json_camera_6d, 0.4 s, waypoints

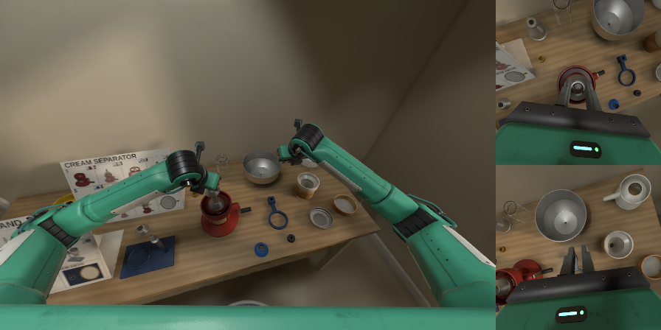R 159 -20 724, -8 27 96, 99 -11 11, 13. L -132 74 636, 13 32 94, 96 20 -20, 27. Base. Camera 763, 0 -70 -72
{"right": {"position": [0.159, -0.020, 0.724], "rotation": [-0.139, -0.957, 0.256, 0.987, -0.113, 0.110], "gripper": 0.013}, "left": {"position": [-0.132, 0.074, 0.636], "rotation": [0.255, -0.925, 0.280, 0.959, 0.205, -0.198], "gripper": 0.027}, "base": [0.000, 0.000, 0.000]}

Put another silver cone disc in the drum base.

{"right": {"position": [0.159, -0.020, 0.724], "rotation": [-0.139, -0.957, 0.256, 0.987, -0.114, 0.110], "gripper": 0.013}, "left": {"position": [-0.129, 0.078, 0.641], "rotation": [0.256, -0.926, 0.278, 0.958, 0.204, -0.201], "gripper": 0.016}, "base": [0.000, 0.000, 0.000]}
